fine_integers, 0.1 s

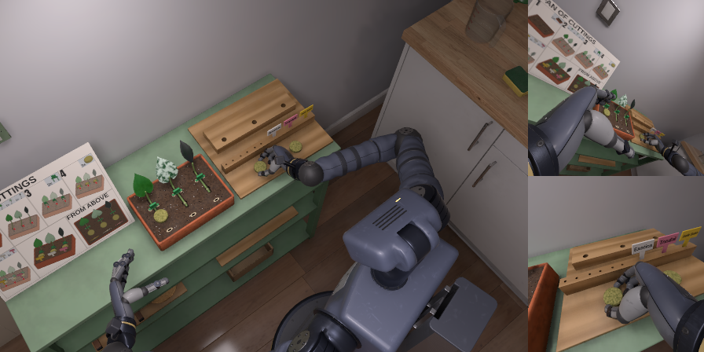R 558 -199 28, 51 42 -75, 64 -77 0, 23, tips 15 20 124, 15 71 125, 6 44 69, -10 40 61, -21 40 55. L 516 303 254, 1 -98 -19, -100 -2 6, 96, tips 15 12 123, 21 -106 124, 4 -106 125, -13 -107 122, -28 -104 102. Base. Camera 56 451 1480, 29 -38 -88, -78 -63 2
55783,-19927,2827,-25717,-9245,-9772,2272,1505,1951,12414,1482,7090,12510,626,4357,6856,-983,4012,6055,-2099,3961,5459,51603,30270,25439,13834,-12949,10831,9600,1504,1199,12309,2112,-10565,12424,397,-10619,12530,-1256,-10691,12154,-2814,-10437,10222,0,0,0

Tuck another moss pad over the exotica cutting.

55888,-19488,4027,-25713,-9248,-9774,767,1608,3200,12170,1654,5897,12272,625,4358,6603,-985,4065,5789,-2095,4015,5278,51603,30269,25439,13834,-12950,10832,9600,1503,1195,12310,2112,-10563,12425,397,-10616,12531,-1257,-10690,12154,-2815,-10436,10223,1,0,1
